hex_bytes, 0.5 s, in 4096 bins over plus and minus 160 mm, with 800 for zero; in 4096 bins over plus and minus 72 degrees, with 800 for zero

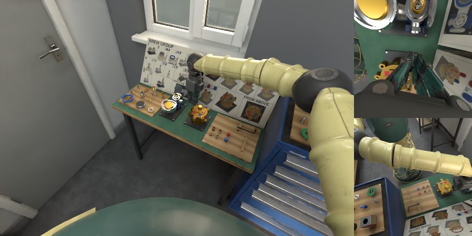R 89 633 709, 0 100 0, 67 0 75, 9. Camera 1473, 0 74 67, 100 0 0

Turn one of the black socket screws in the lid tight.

7848DD80C8047FCE51FFF
